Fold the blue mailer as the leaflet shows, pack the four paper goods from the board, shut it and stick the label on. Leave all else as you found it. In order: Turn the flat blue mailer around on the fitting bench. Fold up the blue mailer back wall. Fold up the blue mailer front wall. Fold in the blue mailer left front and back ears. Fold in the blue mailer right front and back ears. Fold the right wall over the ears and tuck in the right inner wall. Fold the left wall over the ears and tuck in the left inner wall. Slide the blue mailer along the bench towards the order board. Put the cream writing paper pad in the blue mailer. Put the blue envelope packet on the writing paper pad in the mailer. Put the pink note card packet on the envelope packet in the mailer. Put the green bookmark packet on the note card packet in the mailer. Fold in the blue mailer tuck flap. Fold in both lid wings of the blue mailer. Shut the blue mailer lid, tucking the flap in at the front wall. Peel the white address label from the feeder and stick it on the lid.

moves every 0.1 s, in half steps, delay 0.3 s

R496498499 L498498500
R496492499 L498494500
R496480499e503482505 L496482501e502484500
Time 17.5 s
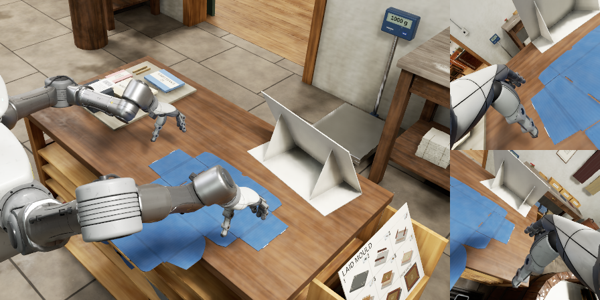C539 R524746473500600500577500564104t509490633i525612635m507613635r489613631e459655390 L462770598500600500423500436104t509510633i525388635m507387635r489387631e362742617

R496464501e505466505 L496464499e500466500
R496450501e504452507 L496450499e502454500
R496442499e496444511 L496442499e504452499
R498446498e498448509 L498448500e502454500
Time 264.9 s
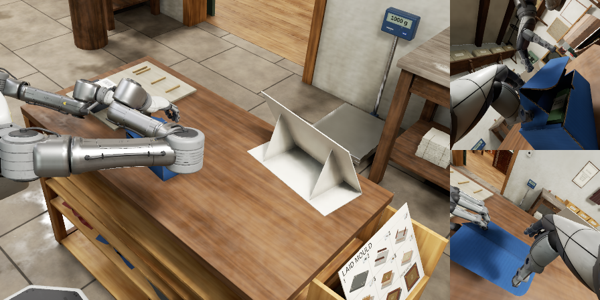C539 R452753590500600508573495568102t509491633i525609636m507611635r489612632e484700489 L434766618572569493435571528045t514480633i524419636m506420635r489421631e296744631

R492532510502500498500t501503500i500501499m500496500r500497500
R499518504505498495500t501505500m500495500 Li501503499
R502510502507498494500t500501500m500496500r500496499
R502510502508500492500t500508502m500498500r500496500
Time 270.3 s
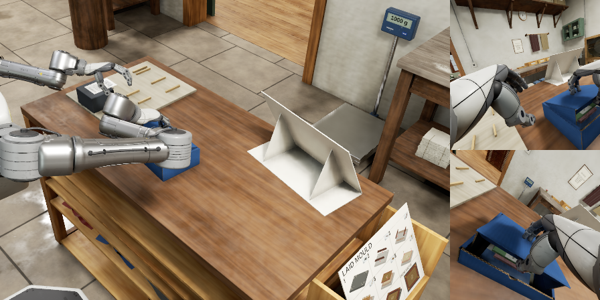C539 R447773599511599509575486565055t514522633i525592635m507595635r489587631e475714507 L412752642561576479423549459064t512489634i525409635m506408636r489409632e274724635

R495508495493502508500t499505499i500494500
R497506497492502510500t499504500i500495500m499490500r500499500
R497506497490504512500t499500500i500496500m499492500r500501500
R497506495490504512500t499493500i500501500m500497500r500506500
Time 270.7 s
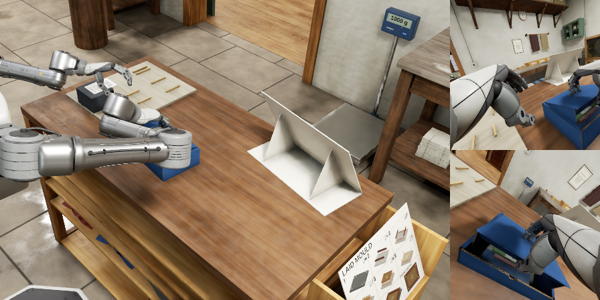C539 R447773599511599509575486565057t514520634i525591635m507595635r489587631e475714507 L412752642561576479423549459064t512489634i525409635m506408636r489409632e274724635

R499506494490504512500t499496500i500499500m500495500r500504500
R501504496490504510500t499496500i500502500m499497500r500506500
R501502496490504510500t500499500i500503500m499497500
R501502496492504510500t500497500i500507500m499500500r500507500
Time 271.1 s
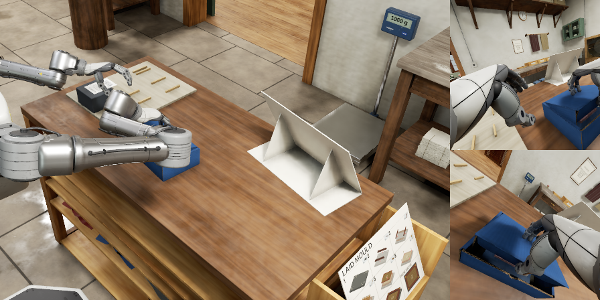C539 R447773599507600506577491563066t512511634i525592635m507596635r489589631e475713507 L412752642561576479423549459064t512489634i525409635m506408636r489409632e274724635

R501502496492504510500t500499500i500504500m499499500r500503500
R501502494492504512500t499496500i500504500m499502501r500505500
R498502492490502512500i500504500m499505501r500505500
R496510491489500515500m499506501
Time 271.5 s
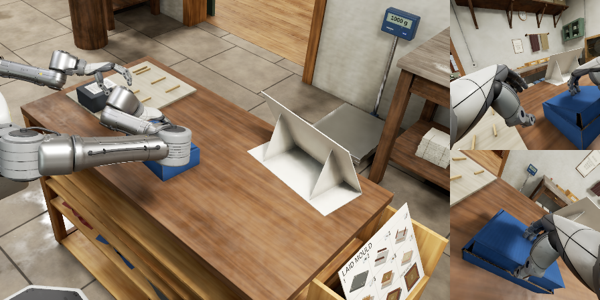C539 R446773599501600501579499562076t511504634i525596635m507597635r489596632e475712508 L412752642561576479423549459064t512489634i525409635m506408636r489409632e274724635

R494518493487500515500t500500499i500501500m498504500r500501500
R497520495490500512500t500499500i500501500m499504500r500502500
R499518494495500507500m499502500
R501504494i500501500e500496502
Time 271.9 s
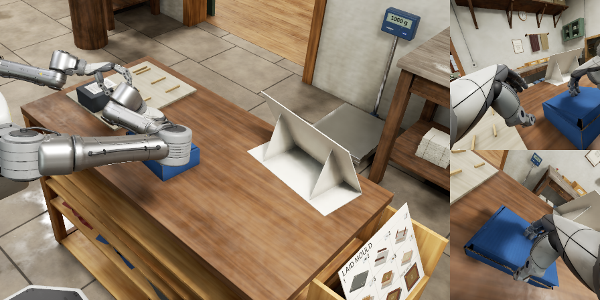C539 R446773598493600494579509561085t510500634i525601635m507602635r489602632e475712508 L412751642561576479423549459064t512489634i525409635m506408636r489409632e274724635

R501484496498502502500
R501462496m500499501
R500442498
R500442498m501498500
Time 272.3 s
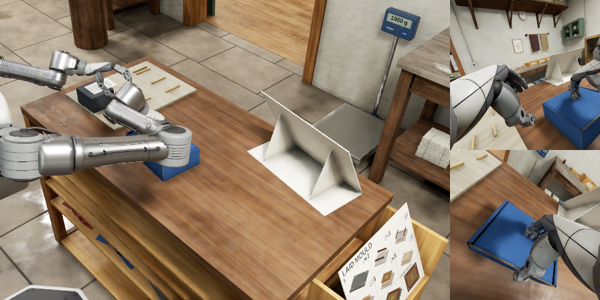C539 R445776598488599490578516560088t510499634i525602635m506605635r489604632e475712508 L412752642561576479423549459064t512489634i525409635m506408636r489409632e274724635

R500454498
R500472498
hold
hold
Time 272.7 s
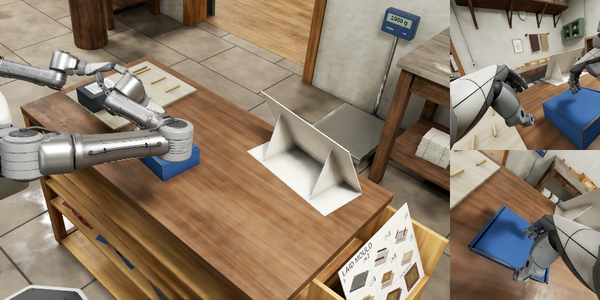C539 R445767598487599490578517560088t510499634i525602635m506604636r489604632e476707508 L412752642561576479423549459064t512489634i525409635m506408636r489409632e274724635

R499498496
hold
B502498500
B509491502
B519480504
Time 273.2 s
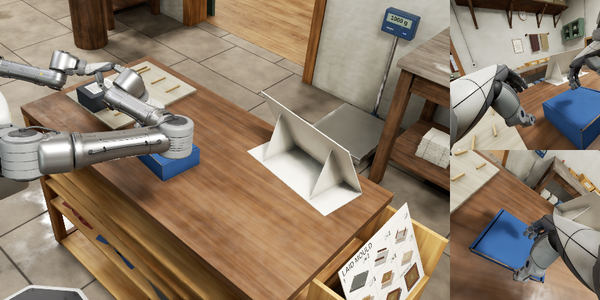C539 R445764598486599490578517560087t510499634i525602635m507603635r489604632e476705509 L412752642561576479423549459064t512489634i525409635m506408636r489409632e274724635

B529470505
B534466506
B533467506
B525475504
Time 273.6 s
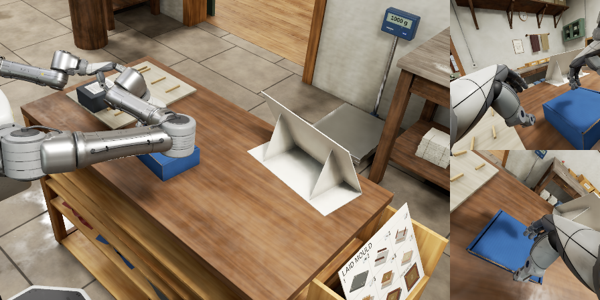C539 R448763598487599490578516560087t510499634i525602635m507603635r489604632e481705509 L415751643561576479424550458064t512489634i525409635m506408636r489409632e279724634

B513487502
hold
hold
hold
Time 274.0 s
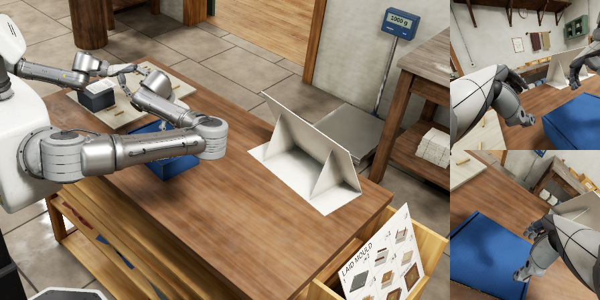C539 R468764599486598489577518561087t510499634i525602635m507603635r489604632e499705510 L434752643561577480424549457064t512489634i525409635m506408636r489409632e295724633

hold
L512502497500500502500
L505498497
hold
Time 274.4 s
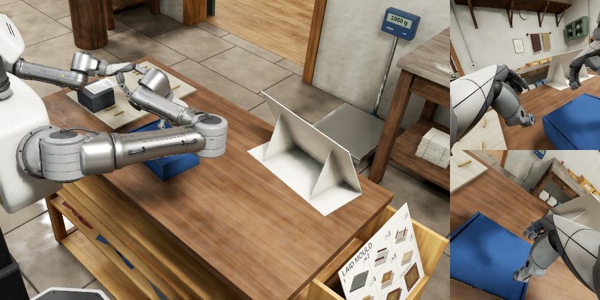C539 R466763599487599489577517561087t510499634i525602635m507603635r489604632e500705511 L432751643562576480425550457064t512489634i525409635m506408636r489409632e295723632

hold
hold
hold
hold
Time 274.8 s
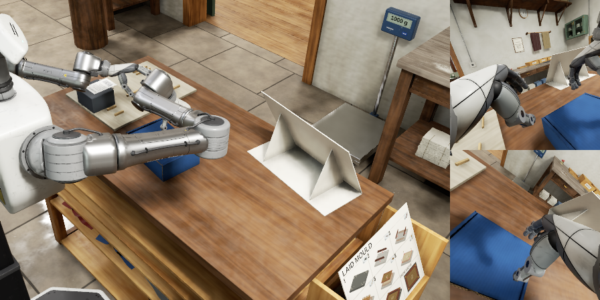C539 R467764599487599489577517561087t510499634i525602635m507603635r489604632e500705511 L434752643561577480424549457064t512489634i525409635m506408636r489409632e296723633

L503496495502502500500
L505492493502504498500
L508490492503508493500e511510502
L514486491506512489500e512518499
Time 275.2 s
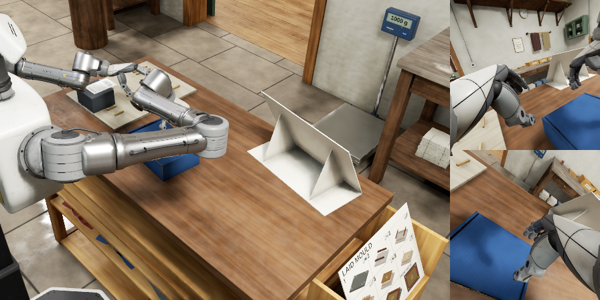C539 R467764599487599489577517561087t510499634i525602635m507603635r489604632e500705511 L433752643561577480424549457064t512489634i525409635m506408636r489409632e296723633

L518480490507514486500e516518500
L522472489510516481500e519516502
L526466488511516475500e523522501
L529460492514514468500
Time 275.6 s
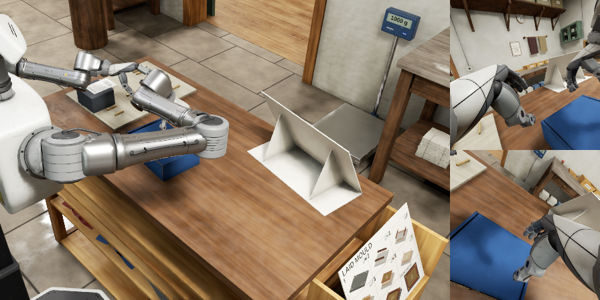C539 R467764599487599489577517561087t510499634i525602635m507603635r489604632e500705511 L435750642563574478424553463064t512489634i525409635m506408636r489409632e297725633

L530452497517510464500
L530444506517506457500e531528499
L529436512518500453500e533526499
L526430523520490451500e534528499
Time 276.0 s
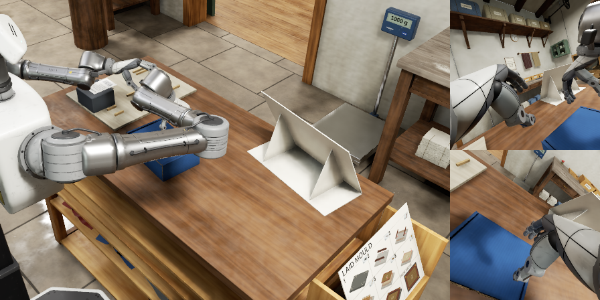C539 R467764599487599489577517561087t510499634i525602635m507603635r489604632e500705511 L441743640572565476431568476064t512489634i525409635m506409636r489409632e301729633

L522430536519480449500e538534496
L516432552517470449500e539536493
L510436565516458451500e543536492
L502448575511448457500e543536491
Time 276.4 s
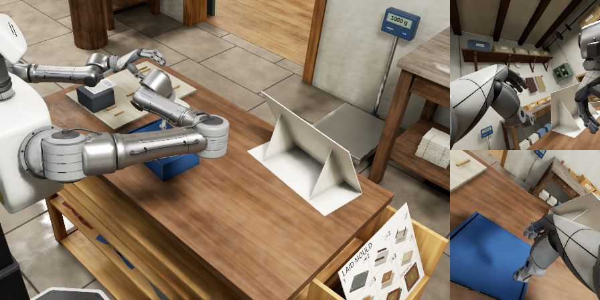C539 R467763599487599489577517561087t510499634i525602635m507603635r489604632e500705511 L447732643587545481453587485064t512489634i525409635m506409636r489409632e306735632

L494460585506440464500e543534491
L485478591500432473500e543534489
L481498592495428485500e542532487
L477518589487428495500e544532486
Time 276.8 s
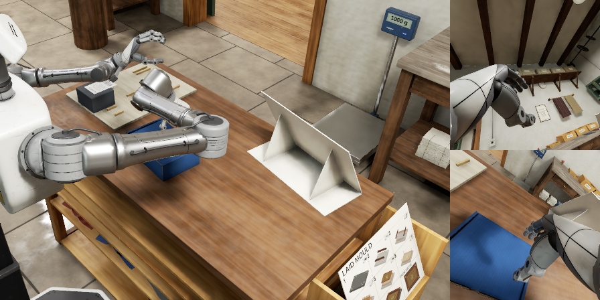C539 R467764599487599489577517561087t510499634i525602635m507603635r489604632e500705511 L450715658599508511493599490064t512489634i525409635m506409636r489409632e314741631

L475536581480432504500e542528487
L475552571475436516500e540526487
L476562559470442523500e538522487
L477572542469450527500e536520488
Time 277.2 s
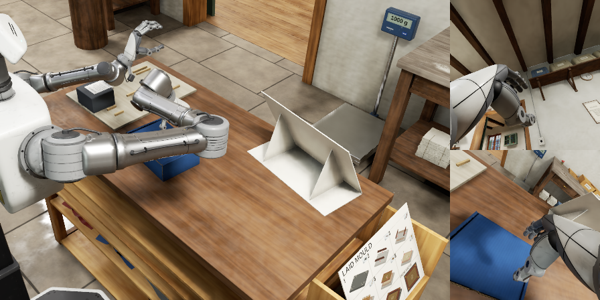C539 R467763599487599489577517561087t510499634i525602635m507603635r489604632e500705511 L446714680583497556512598488064t512489634i525409635m506409636r489409632e321748628

L479574527468458532500e534518488
L483572516468466534500e532516489
L489566506470474531500e529512492
L489558498473482528500e525510494
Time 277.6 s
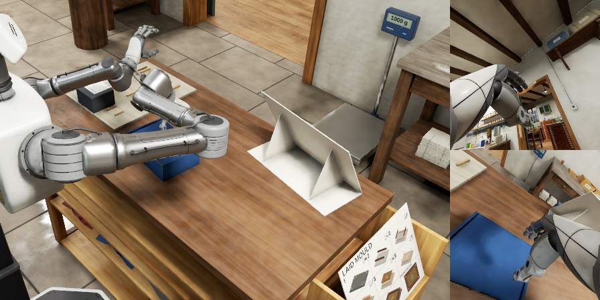C539 R467764599487599489577517561087t510499634i525602635m507603635r489604632e500705511 L440728695552520583507596472064t512489634i525409635m506409636r489409632e328753625

L494548493477488526500e521508493
L494536491482492520500e518506496
L496522493487494513500e516502497
L499512494
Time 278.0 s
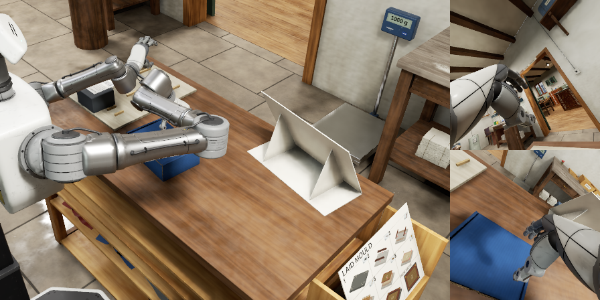C539 R467764599487599489577517561087t510499634i525602635m507603635r489604632e500705511 L436744697528547584494588453064t512489634i525409635m506409636r489409632e333756623

hold
L499500496500500502500
hold
hold
